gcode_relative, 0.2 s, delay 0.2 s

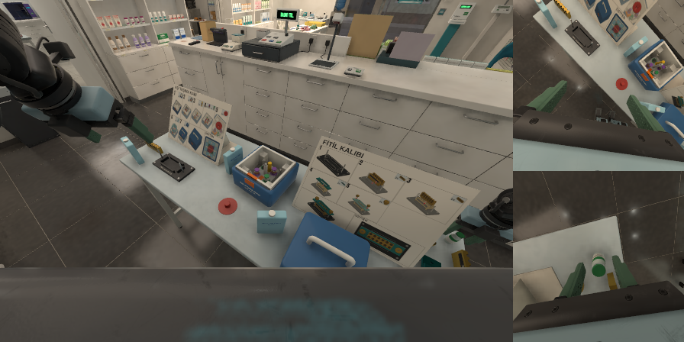R 328 -684 45, 2 -3 -100, -58 -82 1, 50. L 405 299 397, 42 0 -91, -1 -100 0, 110. Base. Head 0 47. Camera 93 0 620, 68 0 -73, 0 -100 0

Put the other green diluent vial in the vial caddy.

T1 G91 G1 X0.2 Y0.3 Z-0.5 A0.0 B0.0 C0.0 S17.8
